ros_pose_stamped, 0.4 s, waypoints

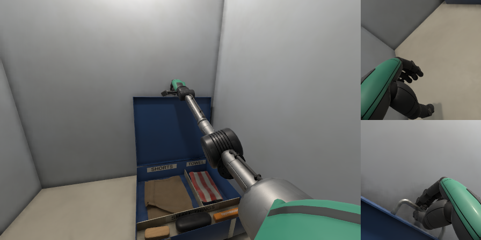R 759 -595 589, 80 -37 -48, 43 -21 88, 0, tips 16 36 124, 22 51 125, 4 52 124, -13 53 122, -28 51 109. L 493 228 134, 11 -7 -99, -82 56 -13, 62, tips 15 -8 124, 21 -85 126, 4 -86 125, -13 -86 122, -28 -88 109. Base. Head -42 14. Camera 98 -63 658, 70 -65 -29, -67 -74 4
right_pose: {position: {x: 0.7590, y: -0.5952, z: 0.5887}, orientation: {x: 0.727, y: 0.460, z: 0.276, w: 0.429}}
right_gripper: {position: 0.0000}
right_thumb: {thumb_x: 0.0156, thumb_y: 0.0364, thumb_z: 0.1238}
right_index: {index_x: 0.0216, index_y: 0.0506, index_z: 0.1247}
right_middle: {middle_x: 0.0043, middle_y: 0.0516, middle_z: 0.1241}
right_ring: {ring_x: -0.0125, ring_y: 0.0526, ring_z: 0.1217}
right_little: {little_x: -0.0277, little_y: 0.0506, little_z: 0.1090}
left_pose: {position: {x: 0.4934, y: 0.2277, z: 0.1344}, orientation: {x: -0.465, y: 0.883, z: -0.057, w: 0.033}}
left_gripper: {position: 0.0624}
left_thumb: {thumb_x: 0.0151, thumb_y: -0.0081, thumb_z: 0.1243}
left_index: {index_x: 0.0210, index_y: -0.0854, index_z: 0.1255}
left_middle: {middle_x: 0.0040, middle_y: -0.0856, middle_z: 0.1249}
left_ring: {ring_x: -0.0126, ring_y: -0.0859, ring_z: 0.1218}
left_little: {little_x: -0.0277, little_y: -0.0878, little_z: 0.1095}
base: {forward: 0.0000, left: 0.0000, turn_left: 0.000}
head: {pan: -0.734, tilt: 0.246}

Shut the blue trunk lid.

right_pose: {position: {x: 0.7380, y: -0.5849, z: 0.5921}, orientation: {x: 0.731, y: 0.462, z: 0.273, w: 0.422}}
right_gripper: {position: 0.0004}
right_thumb: {thumb_x: 0.0171, thumb_y: 0.0540, thumb_z: 0.1168}
right_index: {index_x: 0.0200, index_y: 0.0428, index_z: 0.1211}
right_middle: {middle_x: 0.0044, middle_y: 0.0496, middle_z: 0.1231}
right_ring: {ring_x: -0.0120, ring_y: 0.0498, ring_z: 0.1206}
right_little: {little_x: -0.0271, little_y: 0.0493, little_z: 0.1085}
left_pose: {position: {x: 0.4926, y: 0.2280, z: 0.1347}, orientation: {x: -0.465, y: 0.883, z: -0.057, w: 0.034}}
left_gripper: {position: 0.0626}
left_thumb: {thumb_x: 0.0150, thumb_y: -0.0074, thumb_z: 0.1241}
left_index: {index_x: 0.0214, index_y: -0.0859, index_z: 0.1254}
left_middle: {middle_x: 0.0045, middle_y: -0.0855, middle_z: 0.1246}
left_ring: {ring_x: -0.0124, ring_y: -0.0852, ring_z: 0.1217}
left_little: {little_x: -0.0274, little_y: -0.0879, little_z: 0.1091}
base: {forward: 0.0001, left: 0.0000, turn_left: 0.000}
